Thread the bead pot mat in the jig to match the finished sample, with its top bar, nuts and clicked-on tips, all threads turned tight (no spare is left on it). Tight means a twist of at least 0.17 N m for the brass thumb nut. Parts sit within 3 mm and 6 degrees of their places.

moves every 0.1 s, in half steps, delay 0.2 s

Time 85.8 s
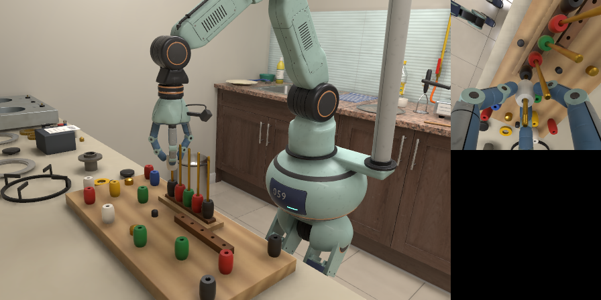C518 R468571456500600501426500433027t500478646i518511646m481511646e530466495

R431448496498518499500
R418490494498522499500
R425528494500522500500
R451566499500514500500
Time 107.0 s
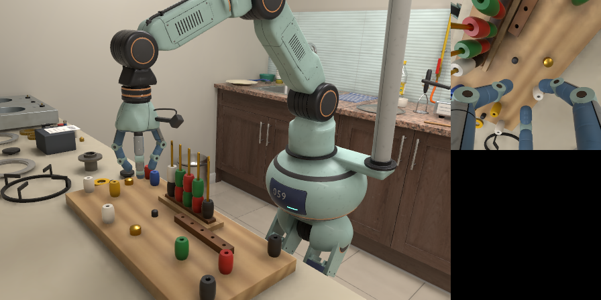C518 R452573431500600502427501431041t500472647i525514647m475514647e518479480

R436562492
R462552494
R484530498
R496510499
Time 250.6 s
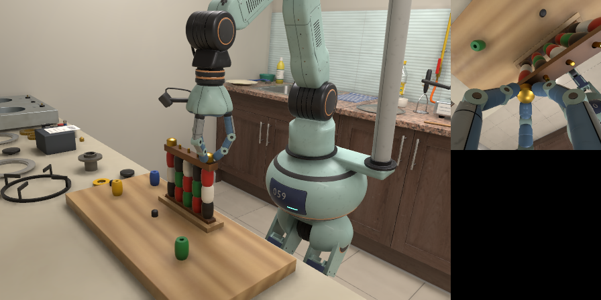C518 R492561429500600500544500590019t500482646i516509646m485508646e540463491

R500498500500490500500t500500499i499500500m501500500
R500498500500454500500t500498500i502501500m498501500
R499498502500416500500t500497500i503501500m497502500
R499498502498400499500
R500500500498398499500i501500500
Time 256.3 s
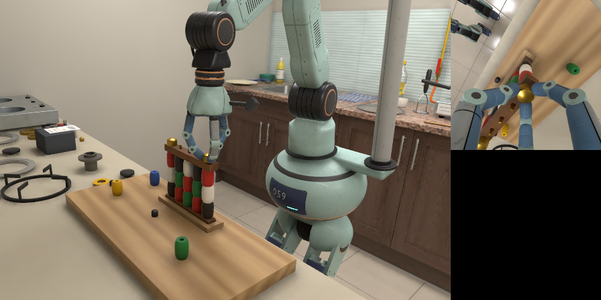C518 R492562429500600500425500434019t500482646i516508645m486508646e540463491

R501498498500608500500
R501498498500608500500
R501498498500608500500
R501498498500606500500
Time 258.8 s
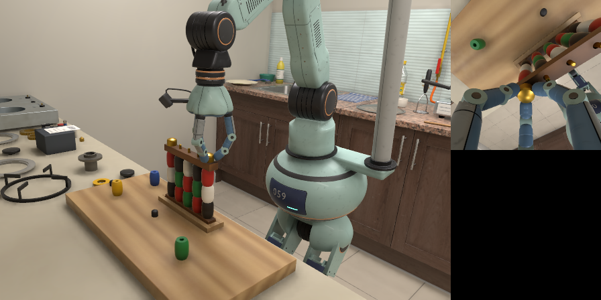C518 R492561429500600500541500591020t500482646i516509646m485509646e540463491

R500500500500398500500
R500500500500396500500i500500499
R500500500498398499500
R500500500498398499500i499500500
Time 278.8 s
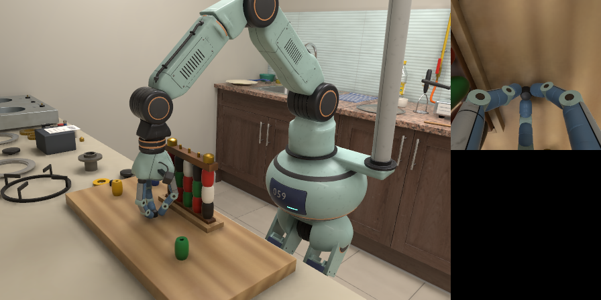C518 R460601437500600500400500497014t500485647i513508647m487508647e513484478

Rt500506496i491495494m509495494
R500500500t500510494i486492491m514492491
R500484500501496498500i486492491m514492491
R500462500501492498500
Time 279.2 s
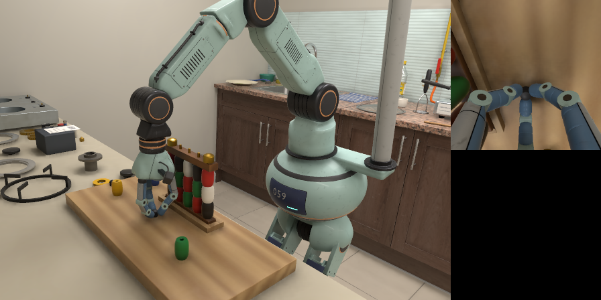C518 R460601437500600500400500497011t500486646i512507647m488507647e513484478

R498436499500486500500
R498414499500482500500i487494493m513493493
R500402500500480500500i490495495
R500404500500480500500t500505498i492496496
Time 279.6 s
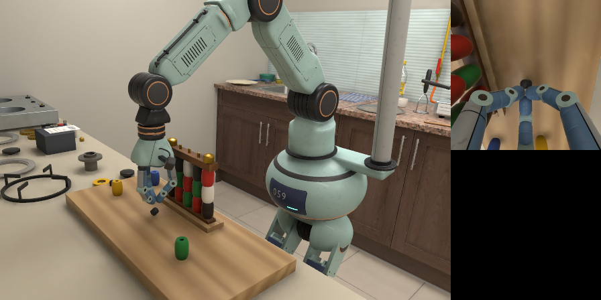C518 R460590437500600500401500489000t500491644i506503643m494503643e516481480

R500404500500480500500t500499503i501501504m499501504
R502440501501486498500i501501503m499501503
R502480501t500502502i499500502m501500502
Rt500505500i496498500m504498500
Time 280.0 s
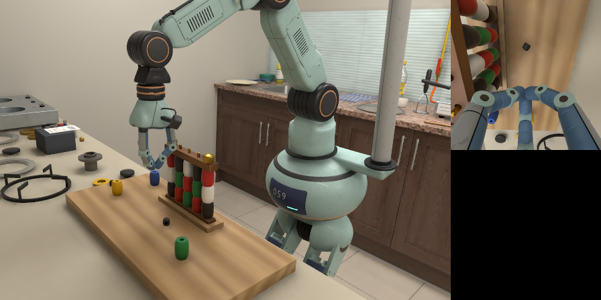C518 R460569437499600500403499474001t500490646i507503646m493504646e522473485

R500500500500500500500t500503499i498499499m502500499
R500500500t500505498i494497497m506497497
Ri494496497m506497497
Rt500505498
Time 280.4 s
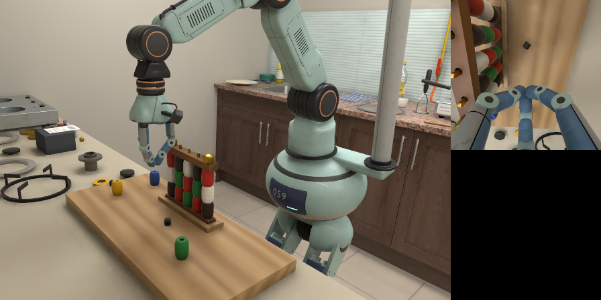C518 R460568437500600500404500473000t500492647i507504647m493504647e523473486

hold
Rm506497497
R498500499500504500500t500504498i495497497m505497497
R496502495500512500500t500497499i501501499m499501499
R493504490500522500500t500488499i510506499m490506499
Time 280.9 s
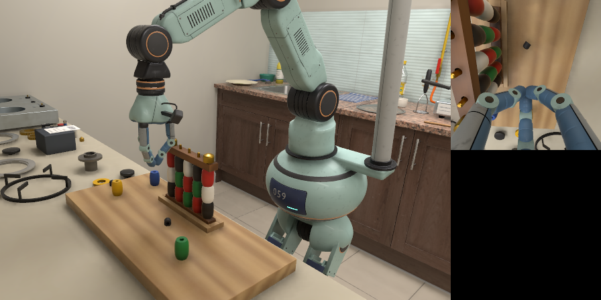C518 R460569437500600500404500473000t500492647i506503647m493504647e523473486

R491506486500532500500t500485500i515509500m486509500
R491508486501534498500t500486500i514508500m487508500
R492510484501536498500
R495510486502536501500
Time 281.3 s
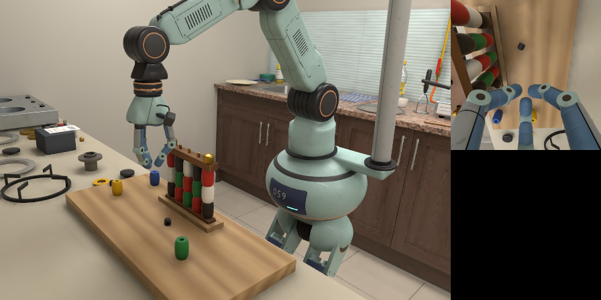C518 R459569435500600500401500489016t500482647i513508646m486508646e522474484

R497508490502536501500
R500506493500534500500
R499506494500536500500
R499506494500536500500
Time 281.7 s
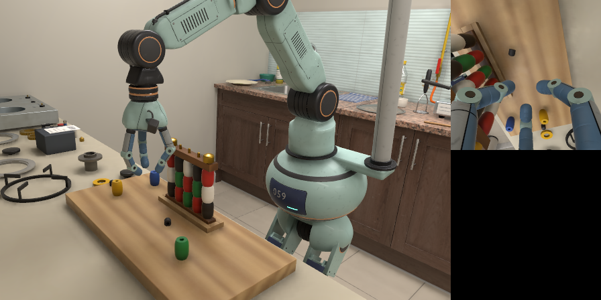C518 R458571432501600501401500516034t500475647i522513647m479513646e520477482

R501506496500536500500
R501506496500536500500
R502506494500536500500
R502508494501536498500
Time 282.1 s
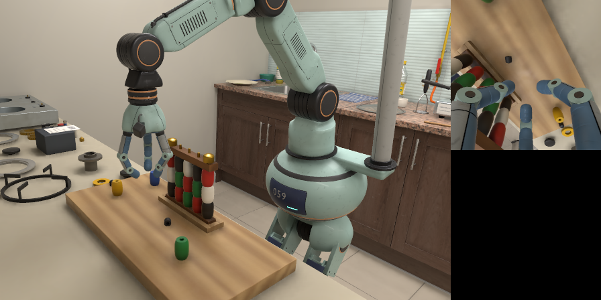C518 R458573431501600501409501542034t500475647i522513647m478513646e519478481

R504508495501534498500
R504508495502536501500
R502508497502536501500
R504510495500536500500
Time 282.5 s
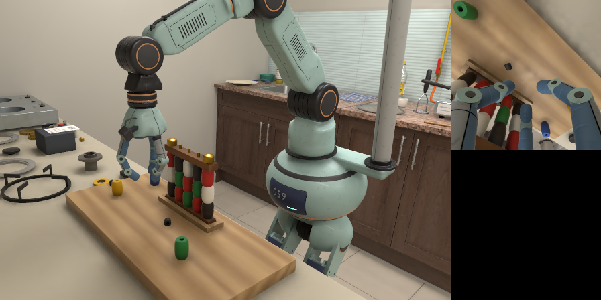C518 R458574430502600501424501565034t500475647i522513647m478513646e518479480

R504510495500534500500
R504510495501534498500
R502510497501536498500
R504510498500536500500
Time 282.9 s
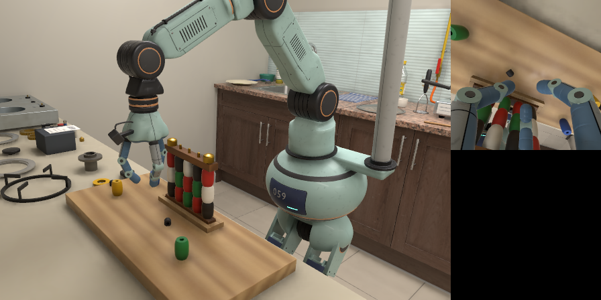C518 R459576429502600501445500583034t500475647i522513647m478513646e518479480

R505512496500536500500
R506512495500534500500
R505516496502534501500
R507518498503536500500
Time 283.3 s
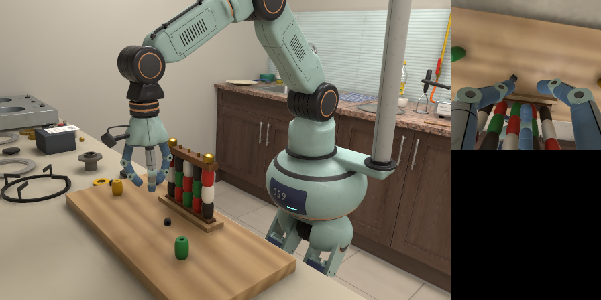C518 R460579428503600501470500595034t500475647i522513647m478513646e518480479

R508518499501536498500
R508518499500536500500
R507518498500536500500
R507520498500534500500
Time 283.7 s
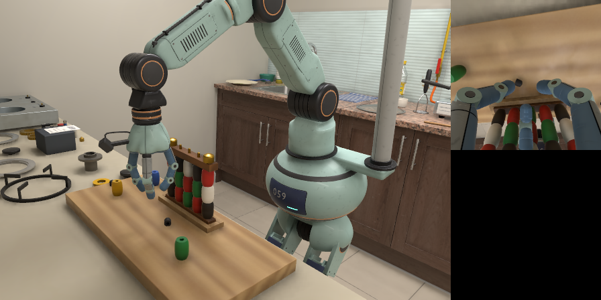C518 R461582427504600501496499600034t500475647i522513647m478513646e517481478

R508520499500534500500
R508518499500536500500
R508516499501536498500
R509516502503536500500
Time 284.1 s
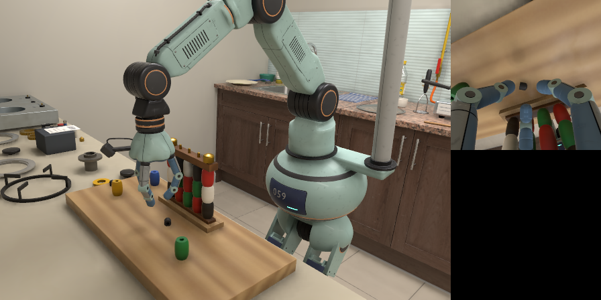C518 R463587427504600500523499597034t500475647i522513647m478513646e517482477

R514518508502536501500
R519520511500532500500
R516516512500526500500
R512510511500520500500
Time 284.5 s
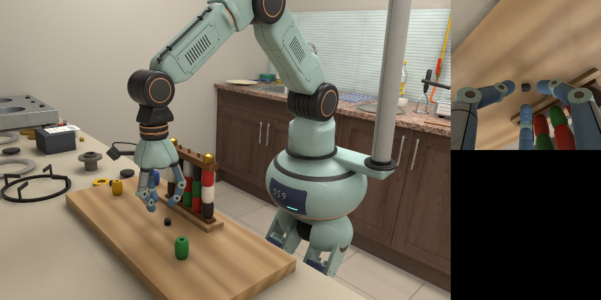C518 R465590428504600500549498587034t500475647i522513647m478513646e517482477

R505504506500510500500
R502502501
hold
hold
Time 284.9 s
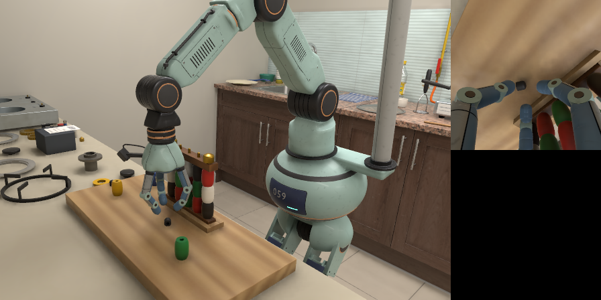C518 R468593430504600499561499579034t500475647i522513647m478513646e518481478

hold
hold
R500502500
hold
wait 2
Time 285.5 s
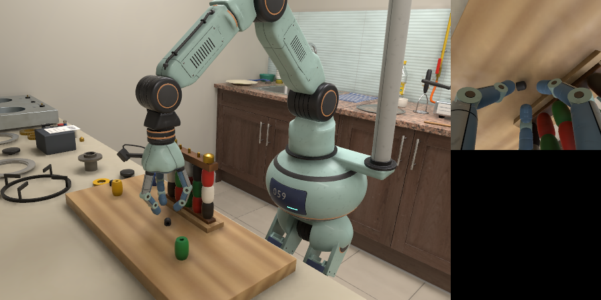C518 R468593429504600499561499579034t500475647i522513647m478513646e518481477

R503518500
R504534501
R504538501
R502530501
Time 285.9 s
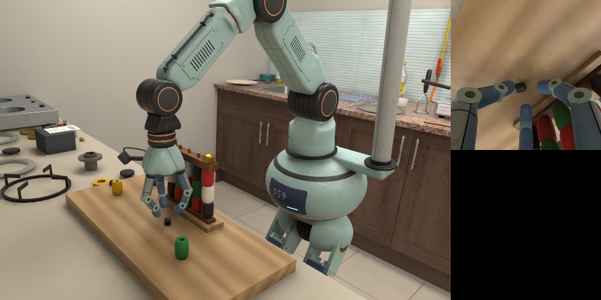C518 R468596430504600499561498579034t500475647i522513647m478513646e518482477

R500518500
hold
hold
Rt500508500m507496501
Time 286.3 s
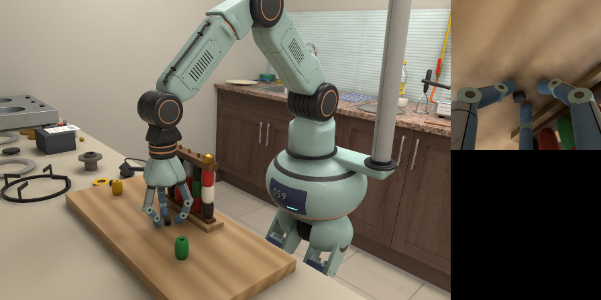C518 R469601430504600499561498579034t500475646i522513646m478513646e516484475

Rt500510500
Rt500510500m507495500
Rt500510500m504497499
Rt500511499
Rm504497498
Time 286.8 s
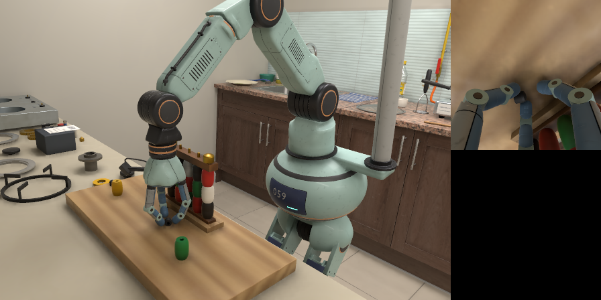C518 R469601429504600499561499579024t500483647i522513646m484509647e516484475

Rt500507497m505495498
Rt500502496m507492497
Rt500496497m508489496
Rt500494497m508487495
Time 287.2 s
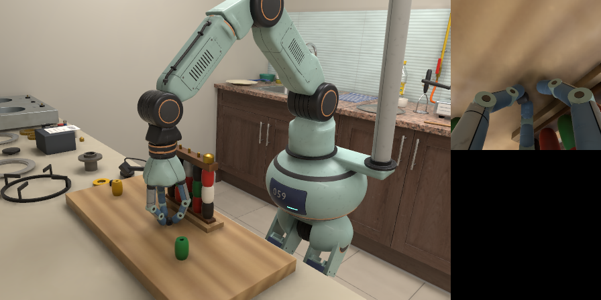C518 R468601429504600499561499579021t500489648i522513646m485511648e516484475

Rt500494497m508487494
Rm506490494
R500498500t500505499m503495496
R498478499t500509501m499501499
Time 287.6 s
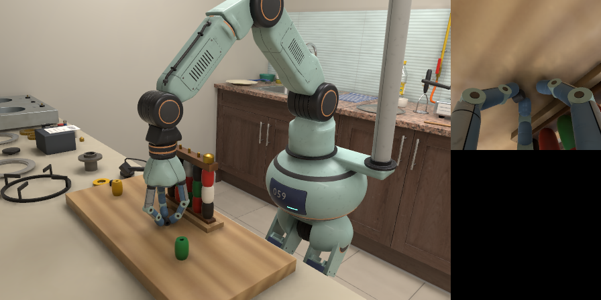C518 R469601430504600499561499579022t500479645i522512646m489504646e516484475

R495458496
R492450491500492500500
R488456489500482500500
R490472490500474500500
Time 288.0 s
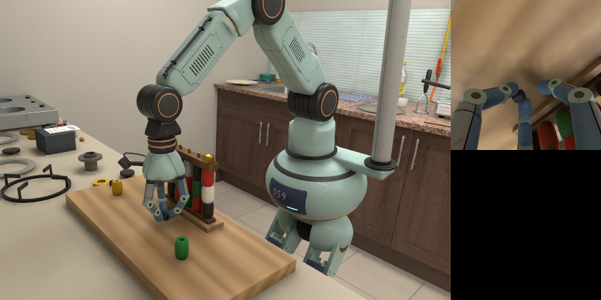C518 R468596429504600499561499579022t500481647i522513646m488505645e517482476

R495486494500466500500
R498494496501462498500
R496494495500464500500
R495496496500464500500
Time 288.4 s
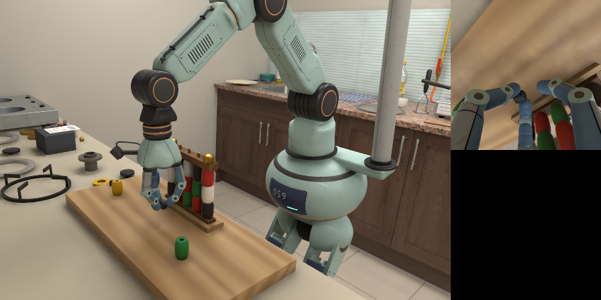C518 R466590427504600500545499589022t500482647i522513646m487506645e518481477

R495494496500464500500
R496494495500464500500
R496496495500464500500
R495496496500464500500
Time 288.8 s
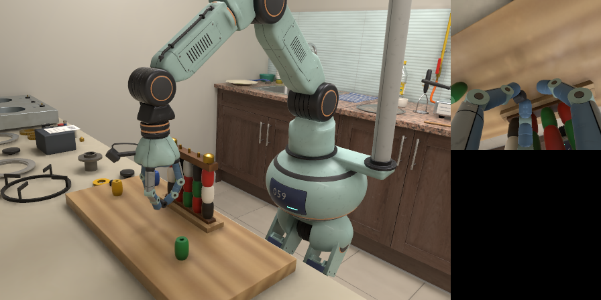C518 R465588427504600501519498598022t500482647i522513646m487506645e518482476

R495496496500464500500
R496496495498464499500
R495496494498462499500
R494496495500464500500
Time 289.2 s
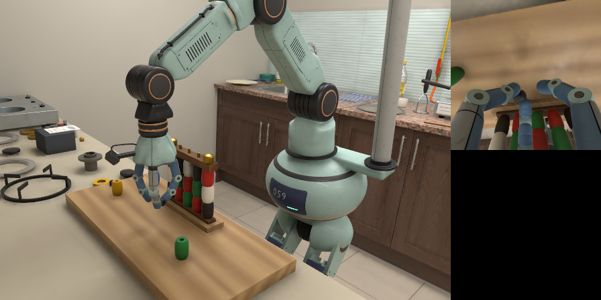C518 R465587426503600502491498600022t500482647i522513646m487506645e518483476

R496496495500464500500
R496496495500464500500
R495496494500464500500
R495496494500464500500
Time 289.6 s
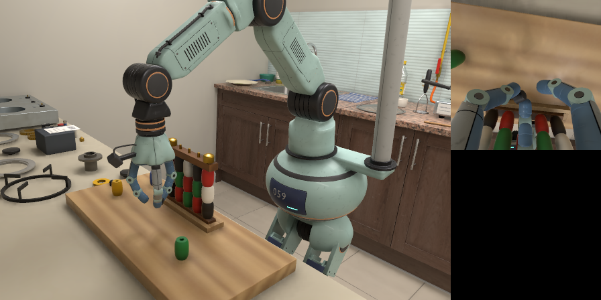C518 R464586424503600503463498593022t500482647i522513646m487506645e517483475

R496496495500464500500
R496496495500464500500
R495498496500464500500
R495498496500464500500
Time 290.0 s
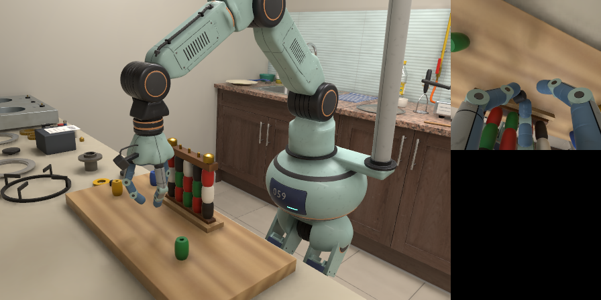C518 R463585423502600504439498579022t500482647i522513646m487506645e517484474

R496498495497464500500
R496498495493466502500
R495498496488466506500
R497498498484468508500
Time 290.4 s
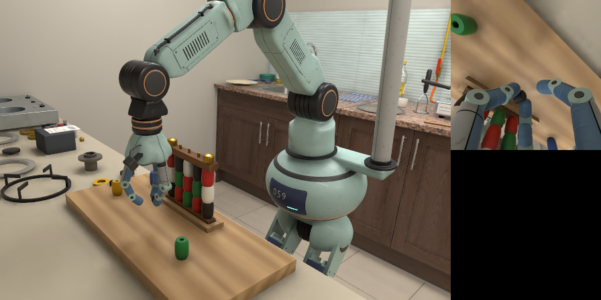C518 R462585422501600504420498560022t500482647i522513646m487506645e517485474

R497496498480470507500
R496496499480470507500
R496498499480470507500
R497500498480470507500
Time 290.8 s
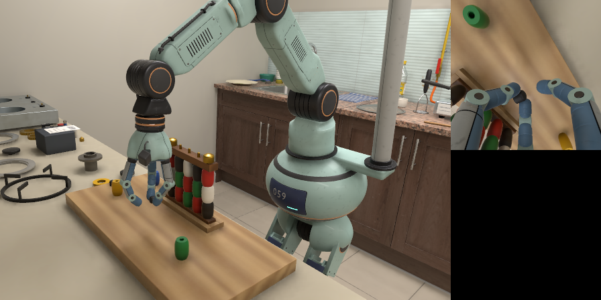C518 R461584421497600492408500538022t500482647i522513646m487506645e519481477

R497500498480470507500
R496498499481472509500
R494498498481470509500
R496500499481470506500
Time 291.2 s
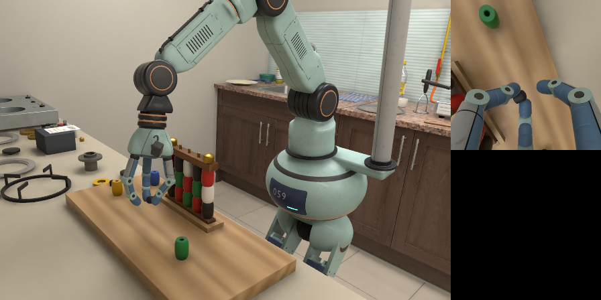C518 R460584420495597476401499516022t500482647i522513646m487506645e519477481

R496502499480470507500
R496502499480470507500
R497500498480470507500
R496502499481470509500
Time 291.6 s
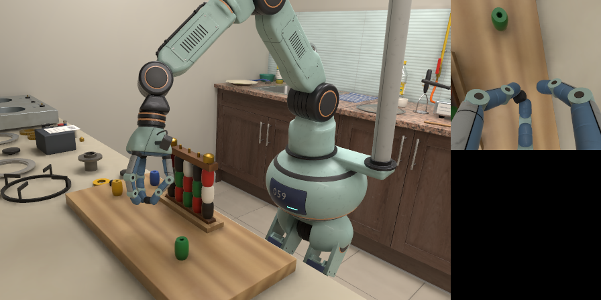C518 R459584419497592461400494494022t500482647i522513646m487506645e518476485

R494502498481470509500
R494502498480468507500
R497502498480468507500
R497504498480470507500
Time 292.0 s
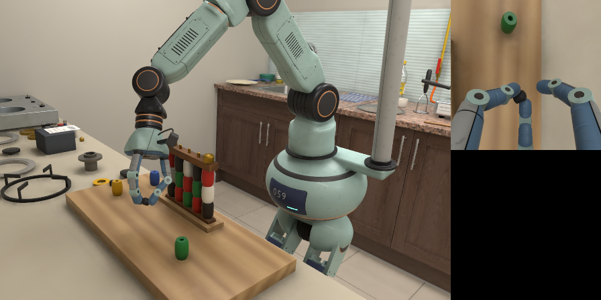C518 R458584418502585448405486473022t500482647i522513646m487506645e515478487

R496504499480470507500
R496504499480470507500
R496506499480470507500
R497506498480470507500
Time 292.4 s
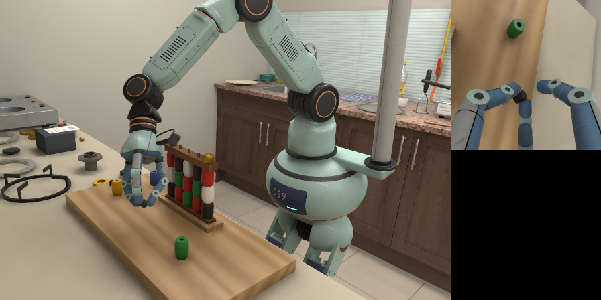C518 R458584418511577437414475455022t500482647i522513646m487506645e510481488

R495508496479470505500
R494520498477474498500
R494534498474476491500
R495542496474478488500
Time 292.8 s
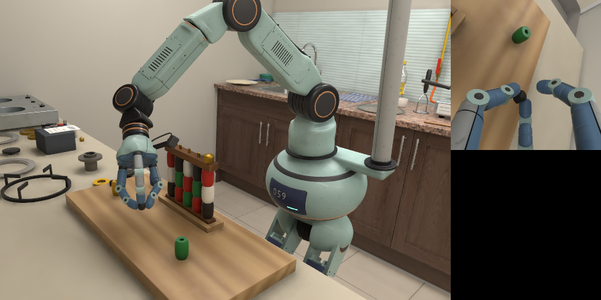C518 R457585417523567430428463441022t500483647i522513646m487506645e503488488

R497548498475478487500
R497540500478482489500
R499532502483486493500
R502516501
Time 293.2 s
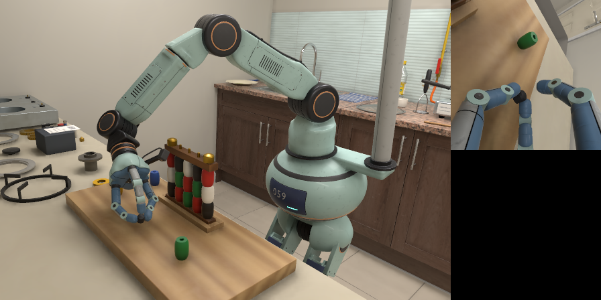C518 R457593416541551424436458436022t500483647i522513646m487506645e492504487

R502506501497498498500
hold
R500500500500500500500
hold
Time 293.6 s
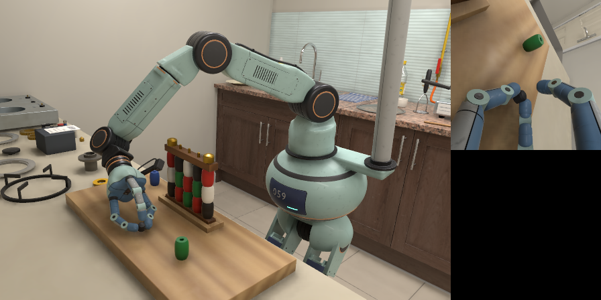C518 R457597416548544424438455436022t500483647i522513646m487506645e487513487

hold
R500504500
R500508500
R500512500
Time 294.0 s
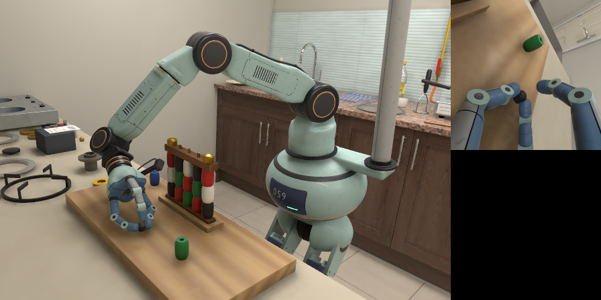C518 R457597416548544424438455436022t500483647i522513646m487506645e487513487

R500512500
R500512500
R500512500
R500498500
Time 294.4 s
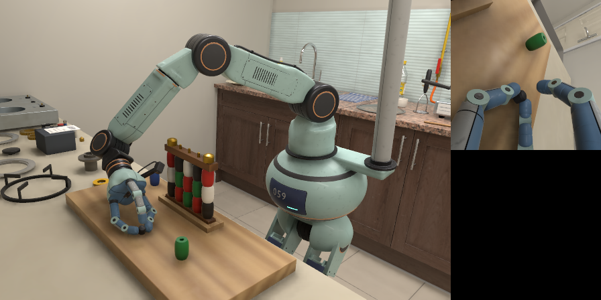C518 R457599416548544424438455436022t500483647i522513646m487506645e487514487

Rm498500502
Rm498500503
hold
Rm500499502
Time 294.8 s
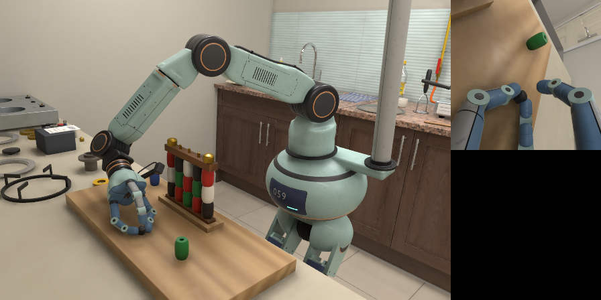C518 R457600416548544424438455436022t500483647i522513646m487507646e487514487

Rm501497500
Rm502497499
Rt500501500m501499499
R501496498t500499500i501501500m499501499
